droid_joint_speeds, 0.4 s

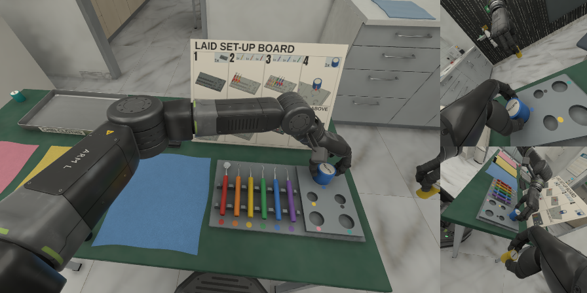R joints 42 95 -45 98 129 -70 -74, 349 -448 102, 0 0 -100, 34 94 0, 17, tips 15 29 124, 23 60 125, 6 61 125, -10 43 56, -22 42 51. L joints 81 -3 -89 75 88 -45 -3, 403 -244 52, -12 -14 -98, -18 98 -12, 39, tips 15 -18 124, 24 -72 125, 6 -72 126, -10 -43 56, -22 -42 51. Torso joints 282. Base. Head 6 49. Camera 93 4 516, 62 7 -78, 10 -100 -1

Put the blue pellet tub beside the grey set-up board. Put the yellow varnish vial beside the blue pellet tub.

[0.00, 0.00, 0.00, 0.00, 0.00, 0.00, 0.00, 0.98, 0.000, 0.000, 0.000, 0.000, 0.000, 0.000, 0.000, 0.000, 0.000, 0.000, 0.000, 0.000, 0.000, 0.000, 0.000, -0.03, -0.01, -0.01, -0.02, -0.01, 0.02, -0.01, 0.75, 0.000, 0.000, 0.000, 0.000, 0.000, 0.000, 0.000, 0.000, 0.000, 0.000, 0.000, 0.000, 0.000, 0.000, 0.000, 0.000, 0.000, 0.000, 0.000, 0.00, 0.00]
